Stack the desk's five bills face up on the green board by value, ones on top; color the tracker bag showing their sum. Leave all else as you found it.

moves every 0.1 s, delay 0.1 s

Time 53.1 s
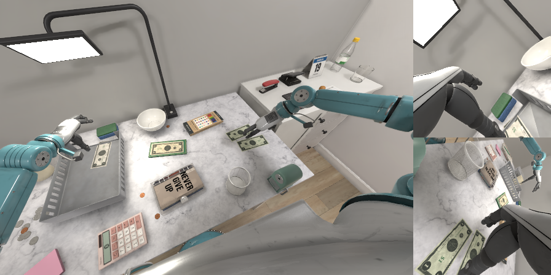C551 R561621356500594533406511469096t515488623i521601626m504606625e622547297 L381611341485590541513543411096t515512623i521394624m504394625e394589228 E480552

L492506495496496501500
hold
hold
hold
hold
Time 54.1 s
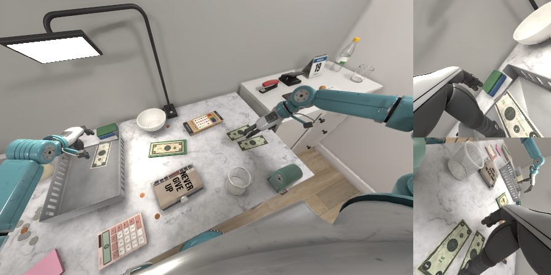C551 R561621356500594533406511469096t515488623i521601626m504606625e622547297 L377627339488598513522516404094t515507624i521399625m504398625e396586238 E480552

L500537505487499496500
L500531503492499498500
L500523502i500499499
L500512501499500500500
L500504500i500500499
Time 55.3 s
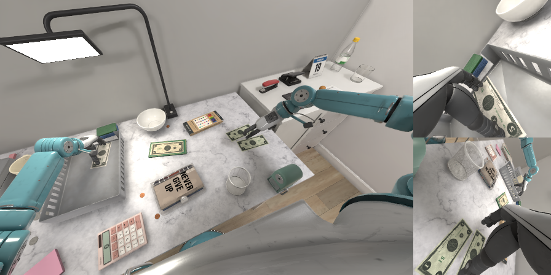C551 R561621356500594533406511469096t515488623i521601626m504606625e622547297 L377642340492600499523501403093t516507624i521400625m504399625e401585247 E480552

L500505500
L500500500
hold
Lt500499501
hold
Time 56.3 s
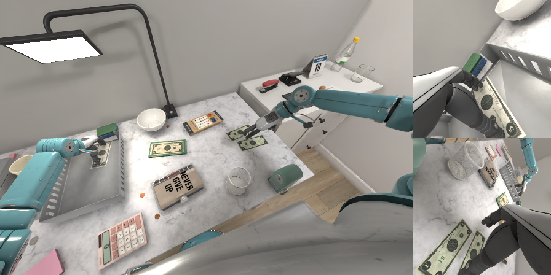C551 R561621356500594533406511469096t515488623i521601626m504606625e622547297 L377643340492600499523501403090t515507624i521402625m504400625e401585247 E480552

L499501503t500488500i500512500m500512500
L500500503t500488500i500513500m500512500
L500500503t500488500i500512500m500512500
L499499503t501488500i500505500m500510500
L499498503t501489500i500504500m500505500
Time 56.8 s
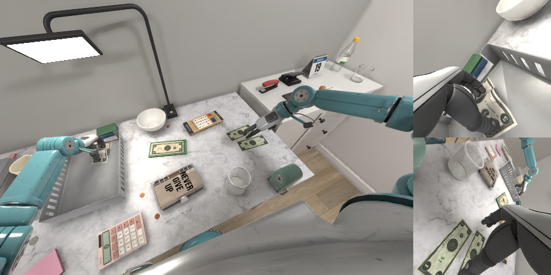C551 R561621356500594533406511469096t515488623i521601626m504606625e622547297 L376642341492600499523501403055t514491624i521422625m504420625e401585249 E480552

L499498503t501499500m500501500
L499498503t500501500i500504500m500501500
L499497503t500501500i500504500m500502500
L500497503t500499500
L500498503t500498500i500503500m500502500
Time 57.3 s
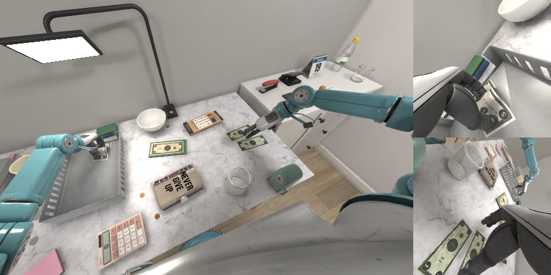C551 R561621356500594533406511469096t515488623i521601626m504606625e622547297 L376641343492600500523501403046t515486624i521426625m504424625e402584250 E480552

L499498503t500497500m500502500
L499498503i500502500
L500498503t500497500i500502500m500502500
L500499503m500502500
L500498503i500502500
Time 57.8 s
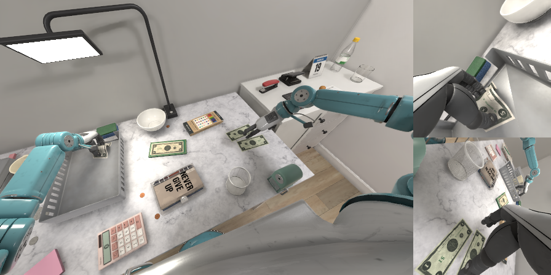C551 R561621356500594533406511469096t515488623i521601626m504606625e622547297 L376640344492600500523502403040t515483624i521429625m504427625e402583252 E480552

L499493503m500502500
L498487504
L498483505t500499500i500501500
L499480504m500501500
L500474501503500501500i500501500
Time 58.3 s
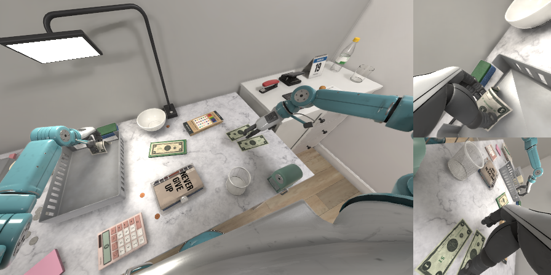C551 R561621356500594533406511469096t515488623i521601626m504606625e622547297 L375634347492600499523501403037t515482624i521431625m504429625e402581254 E480552

L501467498507500502500t500499500m500501500
L501466493515500504500i500501500
L502468490522501506500i500494500m500496500
L502475490521501506500t500501500i500492500m500494500
L502484494514501504500
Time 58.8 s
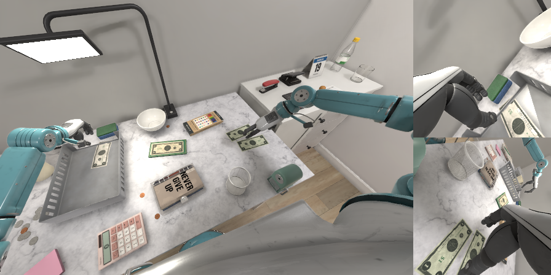C551 R561621356500594533406511469096t515488623i521601626m504606625e622547297 L375618345484596523521526406038t515481624i521429625m504428625e396584241 E480552

L501494498
hold
hold
L500506498497500499500t500503500i500497500m500497500
L501511497494500498500t500509500i500491500m500491500
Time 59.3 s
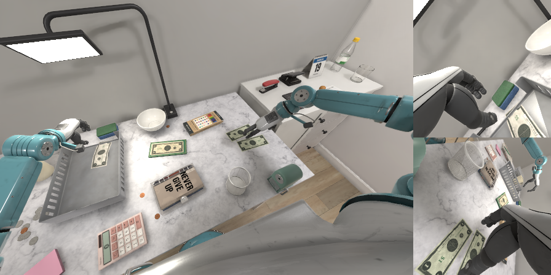C551 R561621356500594533406511469096t515488623i521601626m504606625e622547297 L376615344482593531520534408043t515482624i521424625m504424625e395587235 E480552

L501514497492499498500t500514500i500486500m500486500
L501515497492499498500t500517500i500483500m500483500
L501515497492500498500t500518500i500483500m500483500
L501515496492500498500t500515499m500486500
L501515496492499498500i500493499m500491500
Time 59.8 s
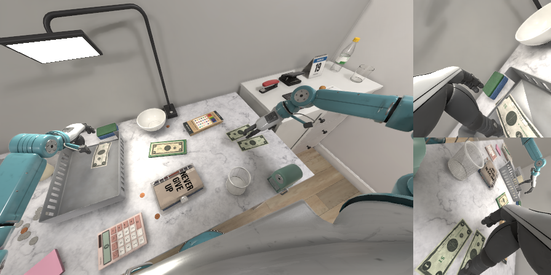C551 R561621356500594533406511469096t515488623i521601626m504606625e622547297 L376623342486597518522520405088t515505625i521401626m504402626e396586238 E480552

L501515497493499498500i500496499
L501515497493500498500
L500515497494500498500i500499500
L500514498495500498500
L500513498496500499500
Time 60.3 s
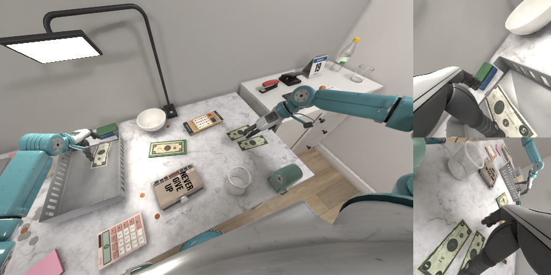C551 R561621356500594533406511469096t515488623i521601626m504606625e622547297 L377631339490599505523507403096t515510624i521395625m504396626e397585242 E480552

L501511499497500499500
L501511499
L500510499498500500500
L500510499
L500509500
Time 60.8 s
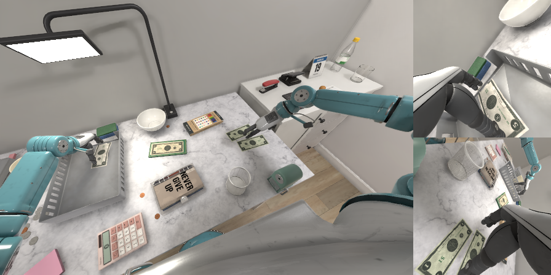C551 R561621356500594533406511469096t515488623i521601626m504606625e622547297 L377637339491600500523502403096t515510624i521396625m504396626e399586244 E480552

L500510500
L500509500499499499500
L500509500
L500506500500500500500
L500505499
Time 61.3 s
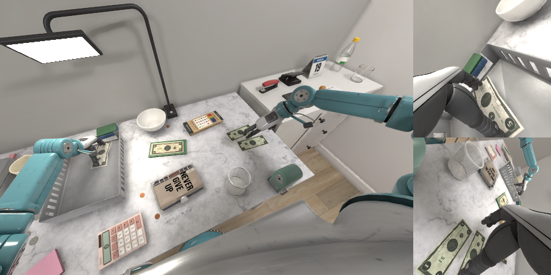C551 R561621356500594533406511469096t515488623i521601626m504606625e622547297 L377642339492600499524501403096t515510624i521396625m504396626e400586245 E480552

L500503500
L500503500
L499502500500502500500
L497502499500504500500
L495501499500506500500
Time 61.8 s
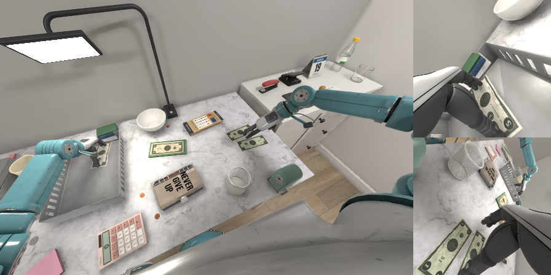C551 R561621356500594533406511469096t515488623i521601626m504606625e621547297 L377643339491600499522501402096t515511623i521396625m504396626e401586245 E480552

L495501499501507500500
L495501499501507500500t500497501i500503501m500501500
L495502498500507500500t500491502i500506502m500503500
L495502499500507500500t500486503i500509502m500505500
L495502500501507500500m500505500
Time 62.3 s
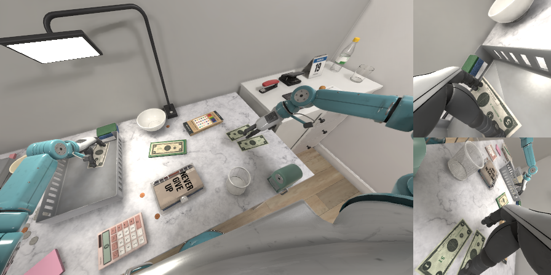C551 R561621356500594533406511469096t515488623i521601626m504606625e621547297 L375643338491600500510501400094t516508624i521400626m504398626e399585246 E480552

L497502500t500495501i500503500m500503500
Lt499504499i500497499m500499500
L499503499m500499500
Lt500504499
hold
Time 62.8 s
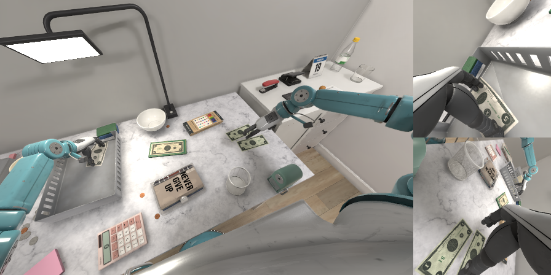C551 R561621356500594533406511469096t515488623i521601626m504606625e622547297 L374642338492600501505502400090t515506625i521402626m504400626e398583246 E480552

hold
L498502499500497500500
L497502499500494500500
L497502499500492500500i500499500
L497502499500493500500t500498500i500501500m500502500
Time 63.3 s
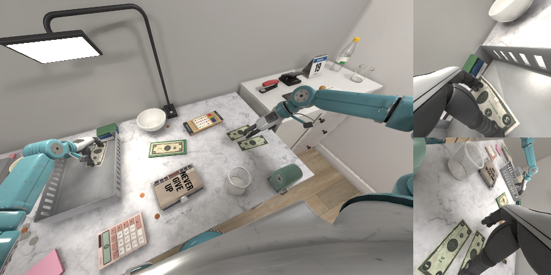C551 R561621356500594533406511469096t515488623i521601626m504606625e622547297 L373643338491600501510502401090t515506624i521401626m504400626e398584246 E480552

L498502500500496500500t500492500i500507500m500508500
L499501502t500488500i500510500m500512500
L499500503t500488500i500509499m500512500
L500500503t500488500i500509499m500512500
L500500503t500488500i500510500m500512500
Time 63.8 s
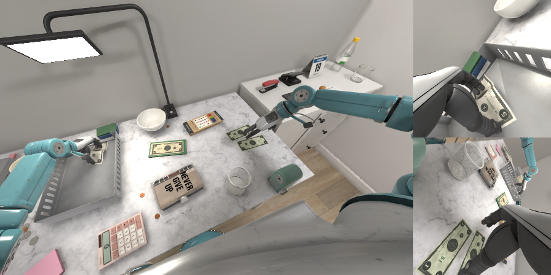C551 R561621356500594533406511469096t515488623i521601626m504606625e622547297 L372642339491600500515501401069t515496624i521412625m504413626e399584247 E480552

L500499503t501488500i500511500m500505500
L500498502i500505500m500505500
L500497502t500497500i500505500m500503500
L499497503t500502500i500501500m500501500
L499497503t500499500i500503500m500501500
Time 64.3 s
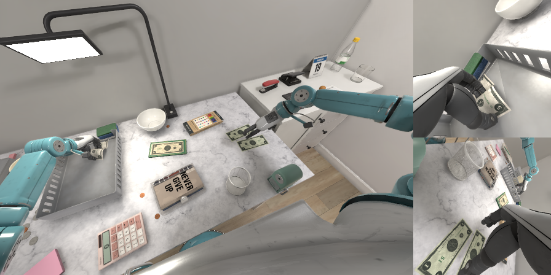C551 R561621356500594533406511469096t515488623i521601626m504606625e622547297 L372641340491600500515501401046t515484624i521423625m504423626e399583248 E480552

L499497503t500498500
L500497503
L500498503t500497500i500502500m500502500
L500498502i500502500
L499498502i500502500m500502500
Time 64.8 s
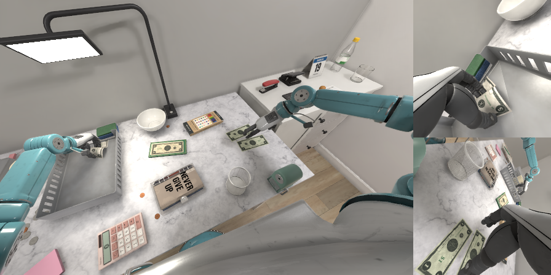C551 R561621356500594533406511469096t515488623i521601626m504606625e622547297 L372640342491600500515502401042t515482624i521426625m504424626e400582250 E480552

L499498503t500498500i500502500m500502500
L500497504
L500495505
L499494505i500501500m500501500
L499493505m500501500
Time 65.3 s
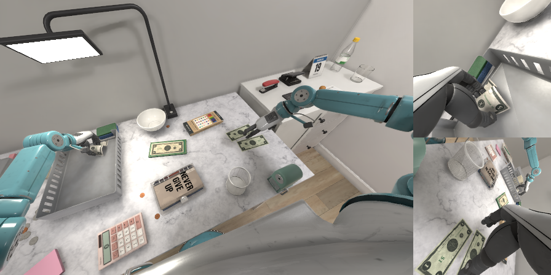C551 R561621356500594533406511469096t515488623i521601626m504606625e622547297 L371638343491600500515502401038t515480624i521428625m504427626e400581252 E480552

L499493505
L499493506t500499500m500501500
L499494505i500501500
L500495504
L500497502m500501500
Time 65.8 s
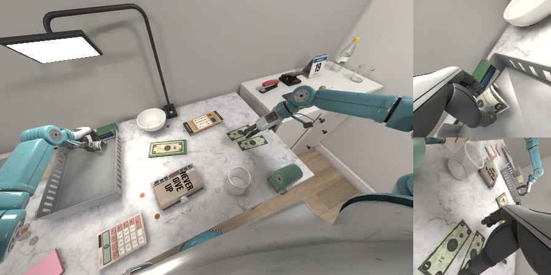C551 R561621356500594533406511469096t515488623i521601626m504606625e622547297 L371635346491600500515502401036t515480625i521429625m504428625e400578255 E480552

Lt500499500
hold
Li500501500
Lm500501500
L500500498t500499500
L501500496
L501500495
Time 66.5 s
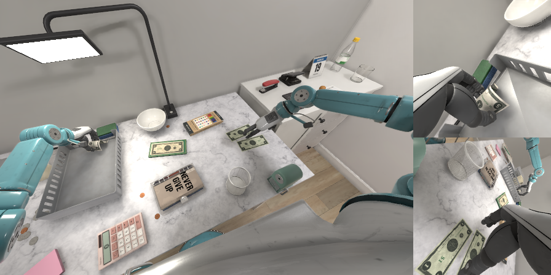C551 R561621356500594533406511469096t515488623i521601626m504606625e622547297 L371634346491600500515501401034t515479625i521430625m504429625e400578255 E480552

L500500495t500499500i500501500m500501500
L500500495
L501500494
L501500495t500499500
L501500495
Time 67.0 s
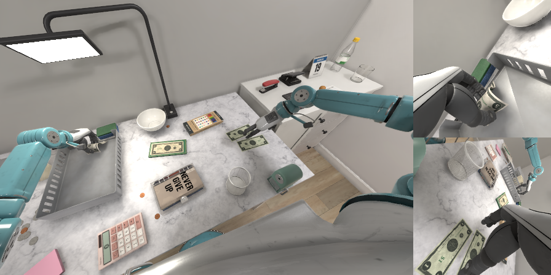C551 R561621356500594533406511469096t515488623i521601626m504606625e622547297 L371634343491600500515502401033t516478625i521431625m504430625e399580251 E480552

Li500501500
L500500499t500499500m500501500
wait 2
L500501499
L500502498t499508501i501492502m500491501
L500503497t499523501i501476502m499475502
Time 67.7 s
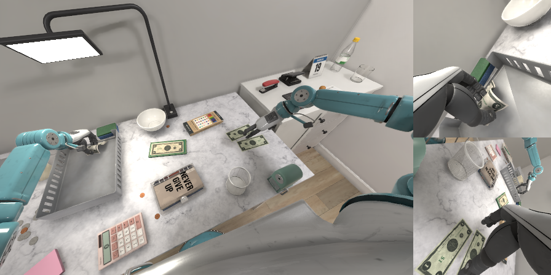C551 R561621356500594533406511469096t515488623i521601626m504606625e622547297 L372634342491600500515502401031t516477625i521431625m504431625e398581249 E480552

L501504497t500532499i500466499m500465500
L501505497t500526497i500473497m500472498
L501505496
L500504496m500495499
L500504497
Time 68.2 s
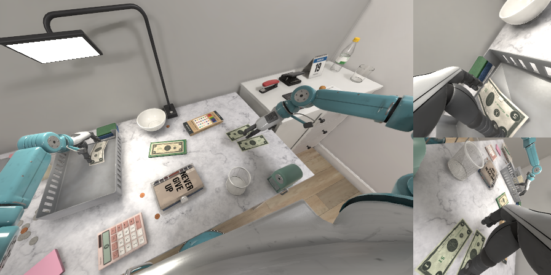C551 R561621356500594533406511469096t515488623i521601626m504606625e622547297 L372637340491600500515502401096t515510624i521396625m504395625e398582247 E480552

L500503497t500501500i500499500
L501503496
L501502496
L500501497
L500500497
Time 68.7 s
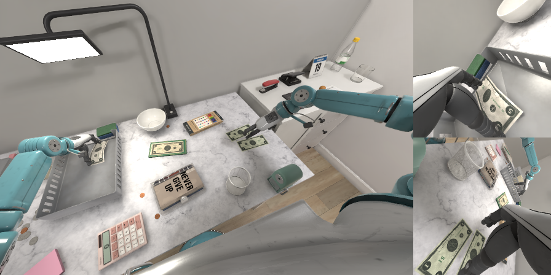C551 R561621356500594533406511469096t515488623i521601626m504606625e622547297 L372638338491600500515502401096t515512623i521395625m504393625e398583245 E480552

hold
L501500498
L501498498
L500496498
L500494499
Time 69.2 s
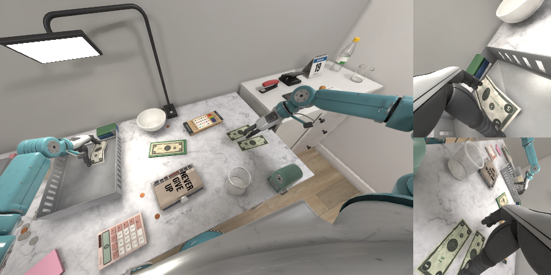C551 R561621356500594533406511469096t515488623i521601626m504606625e622547297 L372638337491600500515502401096t515512623i521396625m504393625e397584244 E480552

L500491499
L500489499
L500487499
L500486499
L500487499
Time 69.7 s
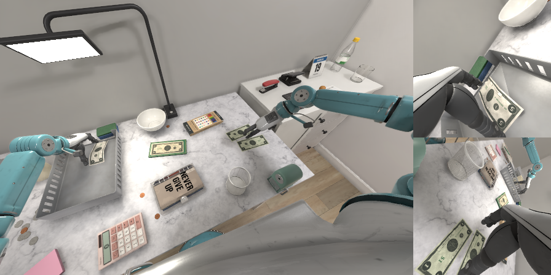C551 R561621356500594533406511469096t515488623i521601626m504606625e622547297 L372633337491600500515502401096t515512623i521396625m504393625e396583243 E480552

L500490500
hold
hold
L500500500
hold
R498500499t500507501i501500500m500497500
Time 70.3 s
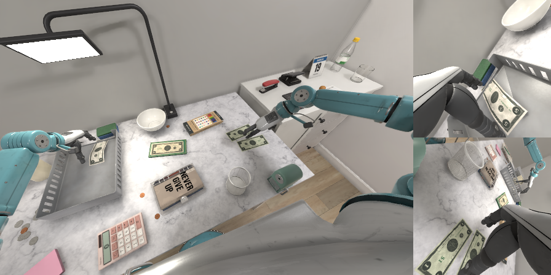C551 R561621356500594533406511469096t515488623i521601626m504606625e622547297 L372629336491600500515502401096t515512623i521396625m504393625e395582242 E480552

R490500496t500512501i500494500m500491500
R479500492499500501500t500515501i500491500m500488500
R466499488499499502500t500513500i500492499m500488500
R456499484499499503500t500512500i500492499m500488500
R450499481499499503500t500513500i500490499m500488500
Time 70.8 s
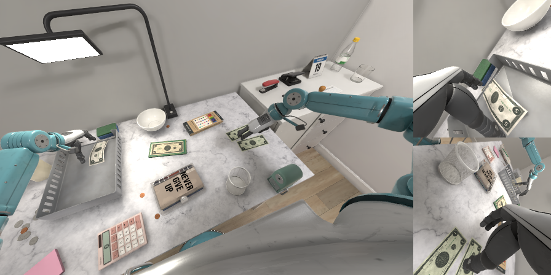C551 R550621352498595532406509468072t515505624i521591626m504593625e620549299 L372629336491600500515502401096t515512623i521396625m504393625e395582242 E480552

R448499480499499503500t500514500i500489500m500488500
R448498481499499503500t500512500i500488500m500488500
R448498481499499503500t500509500i500488500m500488500e478509520
R448499480499499503500t500498500i500499500m500499500
R448499480499499503500t500504499i500496500m500499500
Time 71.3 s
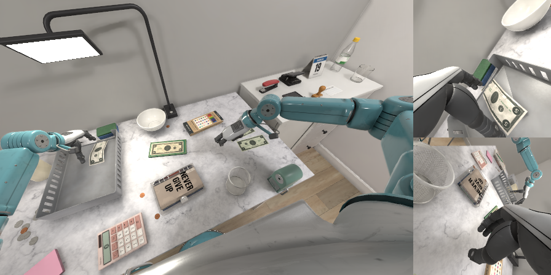C551 R523620341493595530406504466037t515522624i521574625m504574625e611554307 L372629336491600500515502401096t515512623i521396625m504393625e395582242 E480552

R448499480498499504500t500502500i500496500m500496500
R448499480498499504500t500503500i500497500m500497500
R448499480499499503500t501508499i500494499m500495499
R448499480499499503500t500501500i500498500m500497500e461513516 Lt500498501i500503501m500503500
R448499481499499503500t500504499i500497499 L500502502500499500500t500492501i500509501m500509500
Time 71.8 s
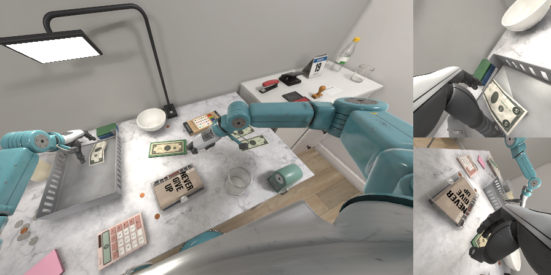C551 R495620330488595527407498465029t516527624i521569625m504571625e594562317 L372629336491600500515502401096t515512623i521396625m504393625e395582242 E480552

R448499481499499503500t499497501i500501501 L499503503500498500500t500489501i500511500m500512500
R448499480499499503500 L500503504t500488500i500510499m500512500
R448498480499499504500 L500502505500499499500t500488500i500509499m500512500
R448498480499499504500t500499500 L500503505500498499500t500488500i500512500m500512500
R448499481499499503500 L500503505t500486500i500513500m500512500
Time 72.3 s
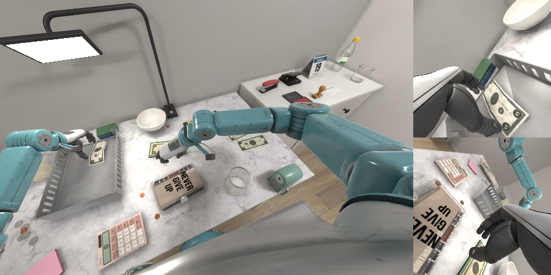C551 R467619320482595525407492463030t515524625i521570626m504569625e571569322 L372630338492600500518501402069t515496624i521412625m504411625e396582244 E480552

R448499480499499503500 L499503504500499500500t500495500i500506500m500506500
R448499480499499503500 L499503503500499500500t500496500i500504500m500505500
R449499480499499503500e453503490 L500503504500498500500t500497500m500504500
R449499481499499504500e453501488 L500503505i500503500m500501500
R450500482499499504500 L500502505501499500500t500499500i500501500m500502500
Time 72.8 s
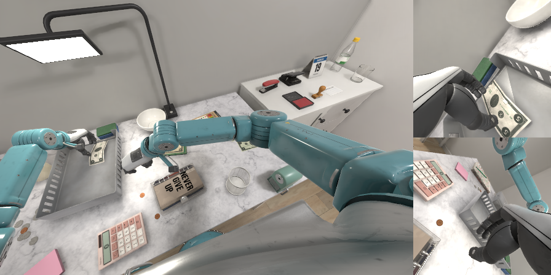C551 R439619309477595522409487462030t515524624i521570626m504569625e545573319 L372632341492600500521501402048t515485624i521422625m504422625e397582247 E480552

R453502483499499503500 L500503504501499499500t500498500i500502500m500502500
R463506488e466496486 L499503504500498499500t501492499i500506499m500504499
R475511495500500502500e476493491 L499503504t500499500i500499500m499500500
R484515501e484496492 L500503504500499500500m500499500
R489518502 L500503504500498500500
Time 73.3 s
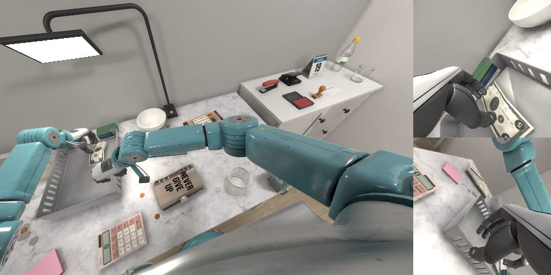C551 R419622302473594521410483461030t515524624i521570626m504569625e525572311 L372633343494600500523501403042t515481624i521425625m504424625e399581250 E480552

R492520502 L500503504
R494520504 L500503504500499500500t500501500
R495518505 L500503504500499500500
R496516504t500503500i500495500m500497500 L500503504500498499500
R497509503t500505500i500493500m500495500 L500503504
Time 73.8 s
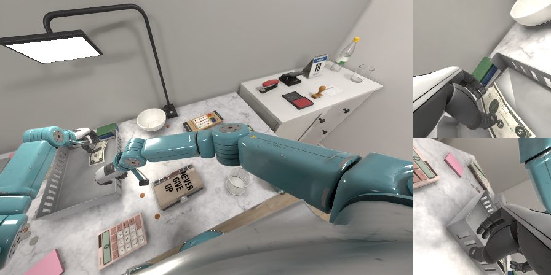C551 R415632304473594521410482461030t515524624i521569626m504569625e519574306 L372635345494600500526501403046t515483624i521423625m504423625e400580253 E480552

R499503501t500505500i500493499m500495500 L500503504501499500500
Rt500505500i500493499m500495500 L500505503501499500500
Rt500504500i500494500m500495500 L499506502500499500500
Rt500504500m500495500 L499507502
Rt500505500i500495500m500495500 L500508502
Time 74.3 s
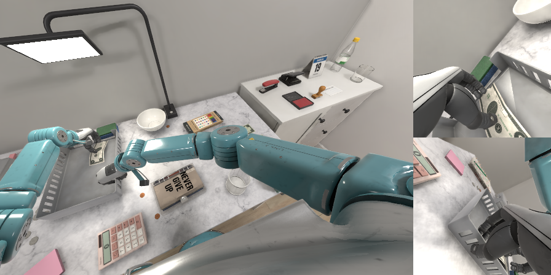C551 R415633305473594521410482461014t515531624i521559626m504561625e518575305 L372637347495600500528501404046t515483624i521423625m504423625e402579255 E480552

Rt500505500i500494500m500495500 L500508501
Rt500505500i500494500m500495500 L500508500
Rt500505500m500495500 L500508500
Rt500505500i500500499m500495500 L500508500
Rt500503499i500496499m500499500
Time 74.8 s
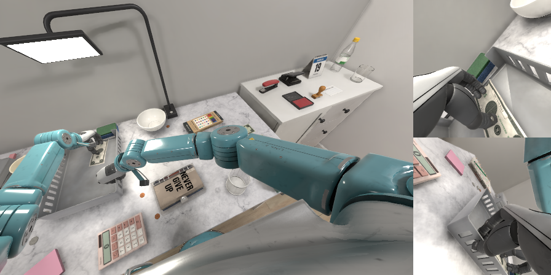C551 R415633305473594521410482461001t515538625i521553626m504553626e518575305 L372642347494600500528501404046t515483624i521423625m504423625e404579258 E480552

Rt501508497i499492497m500499498
Rt501514494i499488495m500497497
Rt502515494i499488495m500496497
Rt502515494m500496498
L500502500498499499500
L500503501496499499500
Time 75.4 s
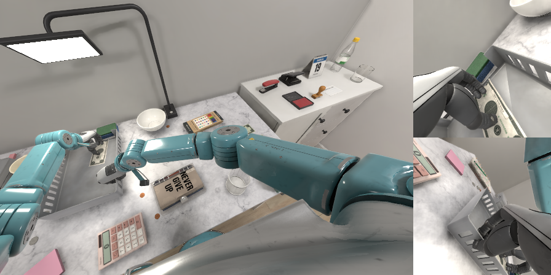C551 R415633305473594521410482461000t515539624i521552626m504553624e518575305 L372642347494600500528501404046t515484624i521423625m504423625e404579258 E480552

R500500499 L500503501497500499500
R501500498
R501500497
R502500497 Li500498501
R502500497 Li500497501
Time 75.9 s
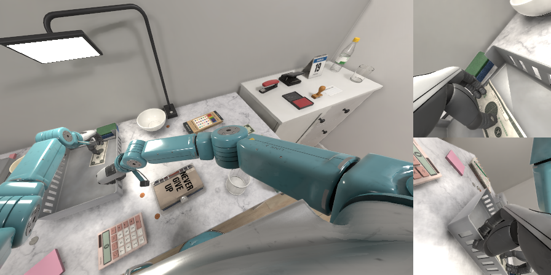C551 R415634304473594521410482461000t515539624i522552626m504553624e519575305 L372642347496600497528498404045t515484624i521425625m504423625e405577261 E480552

R502500496 Li500495501
R502500496 Li500494501
R503500497 Li500493501
R502500498 Li500492501
Li500492501
